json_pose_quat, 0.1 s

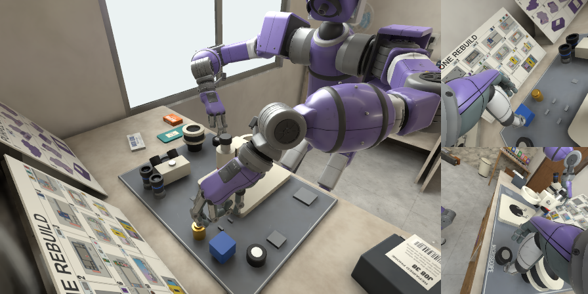R 397 -216 71, 1 -1 -100, 38 92 0, 57, tips 15 11 125, 23 82 125, 6 83 125, -10 40 66. L 696 111 120, 0 0 -100, -91 40 0, 56, tips 15 -11 125, 24 -82 126, 7 -83 125, -10 -40 66. Base. Camera 932 361 514, -58 -60 -55, -72 69 -1
{"right": {"position": [0.397, -0.216, 0.071], "rotation": [0.005, 0.194, 0.981, -0.002], "gripper": 0.057, "thumb": [0.015, 0.011, 0.125], "index": [0.023, 0.082, 0.125], "middle": [0.006, 0.083, 0.125], "ring": [-0.010, 0.040, 0.066]}, "left": {"position": [0.696, 0.111, 0.120], "rotation": [0.002, 0.546, -0.838, 0.001], "gripper": 0.056, "thumb": [0.015, -0.011, 0.125], "index": [0.024, -0.082, 0.126], "middle": [0.007, -0.083, 0.125], "ring": [-0.010, -0.040, 0.066]}, "base": [0.000, 0.000, 0.000]}

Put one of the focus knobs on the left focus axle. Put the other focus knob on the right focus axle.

{"right": {"position": [0.397, -0.216, 0.072], "index": [0.024, 0.082, 0.125], "ring": [-0.010, 0.040, 0.065]}, "left": {"position": [0.676, 0.153, 0.099], "rotation": [0.002, 0.610, -0.793, 0.001], "gripper": 0.057, "index": [0.024, -0.083, 0.126], "middle": [0.006, -0.083, 0.125]}}
